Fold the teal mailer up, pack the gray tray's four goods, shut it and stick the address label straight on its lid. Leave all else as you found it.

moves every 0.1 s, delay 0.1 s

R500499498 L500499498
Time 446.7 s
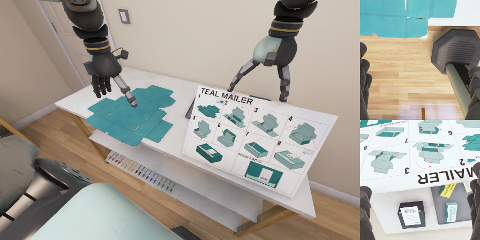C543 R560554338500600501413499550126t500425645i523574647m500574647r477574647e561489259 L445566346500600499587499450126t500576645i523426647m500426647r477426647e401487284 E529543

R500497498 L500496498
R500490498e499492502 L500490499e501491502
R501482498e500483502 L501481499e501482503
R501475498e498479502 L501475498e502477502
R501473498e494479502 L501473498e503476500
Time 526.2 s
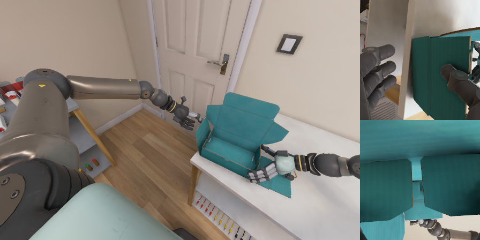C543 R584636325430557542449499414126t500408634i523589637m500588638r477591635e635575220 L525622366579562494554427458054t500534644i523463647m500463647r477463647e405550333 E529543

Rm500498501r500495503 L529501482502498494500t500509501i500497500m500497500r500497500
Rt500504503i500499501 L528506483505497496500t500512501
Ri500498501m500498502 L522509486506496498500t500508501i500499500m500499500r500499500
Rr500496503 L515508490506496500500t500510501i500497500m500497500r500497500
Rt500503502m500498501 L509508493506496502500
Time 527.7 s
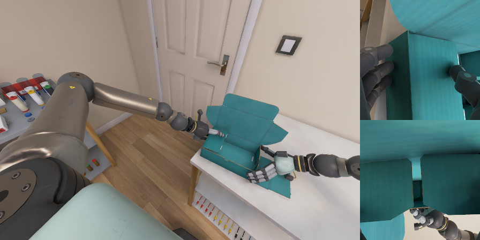C543 R584637325429557542449499414126t500408634i523588637m500588638r477591636e635576220 L543632356576562520562442448071t500547645i523458647m500458647r477455646e418554340 E529543

Rm500497502 Li500503500m500503500r500506500
Rt500504503m500498501 L500500499
Rt500501501m500499500r500497501 Lt500497500i500501500m500501500r500505500
Rt500499500i500501500r500498501 Lt500499500
Rr500499501 Li500499500
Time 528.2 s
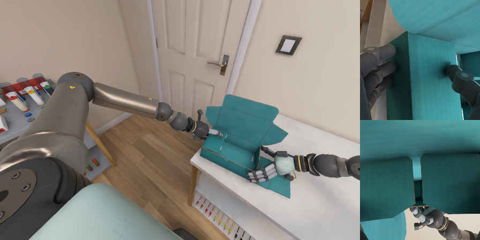C543 R584637325430557542449499414126t500410635i523586638m500586639r477589637e635576220 L543632356575562520562442448067t500545645i523461647m500461647r477455646e418554340 E529543

Rt500501500i500500499r500500501 Lm500499500r500504500
Rt500501500i500499500m500501500r500501500 Lt500499500
Ri500500499
Rt500499499i500502499m500502499r500500499 Lt500500501i500499500
Rt500498499r500500499
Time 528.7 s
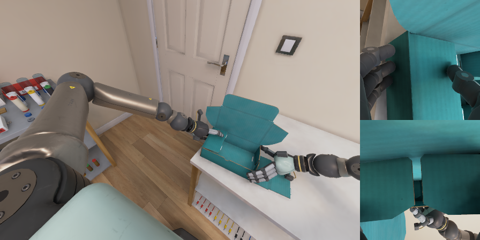C543 R584637325430557542449499414126t500409635i523587638m500588638r477592635e635576220 L543632356575562520562442448068t500546645i523460647m500460647r477455646e418554340 E529543

Rt500496498i500504498m500503498r500502498
Rt500497497r500503498 Lt500499500r500503501
Rt500498497m500502498
Rr500502499
L500500499501499501500t500497500r500503500
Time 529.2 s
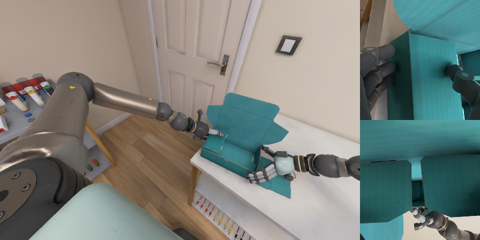C543 R584637325430557542449500414126t500406631i523591636m500590636r477594633e635576220 L543632356576562520562442448069t500546645i523460647m500460647r477456647e418554340 E529543

Rt500499500 L500502500504498503500t500493500i500502500m500502500r500505500
Rt500496497i500499500 L499504501507497505500
Rt500500501i500498501m500498501r500497501 L499505501508497506500
Rt500504503i500496502m500496502r500496502 L499505501508497507500t500494500i500503500m500503500r500504500e516495506
Rt500507505i500496502r500497502 L500504500507497506500i500503500m500503500r500504500e518492506
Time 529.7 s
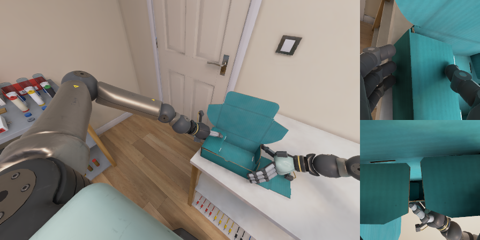C543 R584637325430557542449500414126t500403630i523589637m500589636r477593634e635576220 L542634357569566531569454445063t500542645i523462647m500462647r477461647e423552342 E529543

Rt500506504i500497502r500500501 L500503500506497506500t500495500i500504500m500504500r500504500e517494505
Rt500503502m500499501 L501502500506498506500t500494500i500504500m500504500r500504500
R499500499t500500501i500501500 L501502500505498504500t500494499
Rt500499500m500500501r500498501 Lt500494499i500503500m500503500r500504500
Rt500499499m500501500 Lt500494499i500503499m500503499
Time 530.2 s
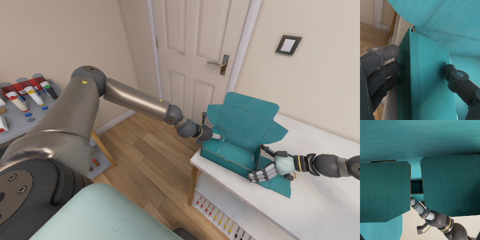C543 R584637325430557542449500414126t500404631i523587638m500588638r477594634e634576220 L543635357562568539574464443054t500538645i523466647m500466647r477465647e429550344 E529543

R499499500r500499500 L499499500500500500500i500503499m500503499r500504499
Rt500501501m500499500r500499500 Lt500494499r500504499
Li500502500m500502500
hold
Rt500502501
Li500501500m500502500r500505499
R499500498 L499500499
R499500497t500500501 L499501499501500501500r500505500
